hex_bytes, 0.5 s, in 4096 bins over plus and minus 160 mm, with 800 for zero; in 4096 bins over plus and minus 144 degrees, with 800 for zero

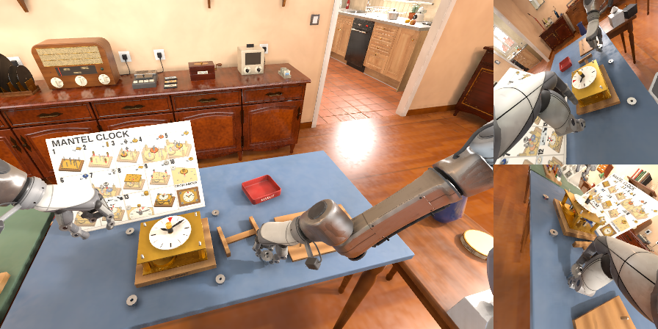R 58 614 371, -7 100 1, -91 -7 40, 3, tips 17 38 133, 18 65 133, 7 48 68, -11 47 60. L -362 480 365, 2 100 2, -85 3 -52, 21, tips 14 -24 134, 17 -77 136, 7 -47 80, -11 -44 71. Base. Camera 639, 0 61 79, 100 0 0

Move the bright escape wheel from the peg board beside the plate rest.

7F27F67FF800800800FFF7F3800800800800800800800800800800800800800800800800800CB1800800800800800800800800800800800800800800800
